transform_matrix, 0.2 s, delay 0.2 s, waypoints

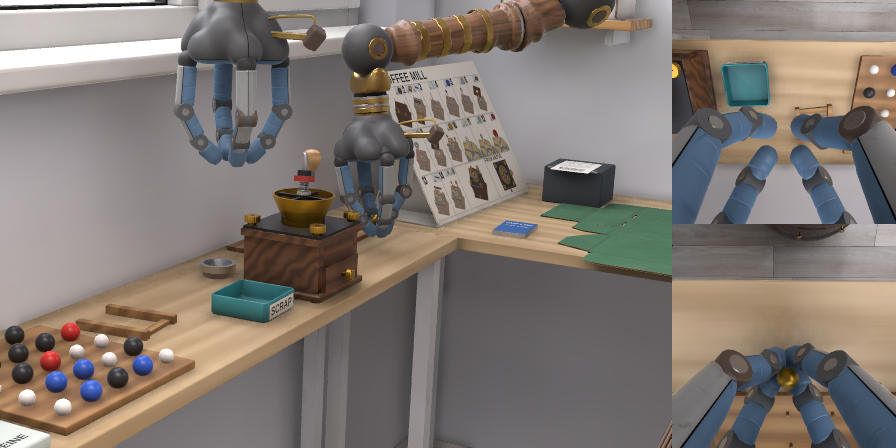R 516 -176 46, -13 2 -99, 79 61 -9, 2, tips 0 -9 180, 11 1 181, 0 12 180, -13 1 180. L 573 280 229, 0 1 -100, -62 79 1, 25, tips 0 22 179, 22 0 179, 0 -22 179, -22 0 179. Camera 7 1529 461, 32 -92 -23, -94 -33 4
right matrix: -0.605 0.786 -0.128 0.516 0.790 0.612 0.023 -0.176 0.097 -0.087 -0.991 0.046; gripper: 0.002; thumb: 0.000 -0.009 0.180; index: 0.011 0.001 0.181; middle: 0.000 0.012 0.180; ring: -0.013 0.001 0.180
left matrix: -0.787 -0.617 0.000 0.573 -0.617 0.787 0.006 0.280 -0.004 0.005 -1.000 0.229; gripper: 0.025; thumb: 0.000 0.022 0.179; index: 0.022 0.000 0.179; middle: 0.000 -0.022 0.179; ring: -0.022 0.000 0.179

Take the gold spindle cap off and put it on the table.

right matrix: -0.605 0.786 -0.124 0.516 0.791 0.612 0.023 -0.175 0.094 -0.084 -0.992 0.021; gripper: 0.000; thumb: 0.000 -0.004 0.178; index: 0.002 0.000 0.177; middle: 0.000 0.006 0.177; ring: -0.008 0.000 0.177
left matrix: -0.787 -0.617 0.000 0.573 -0.617 0.787 0.006 0.280 -0.004 0.005 -1.000 0.230; middle: 0.000 -0.023 0.179; ring: -0.023 0.000 0.179
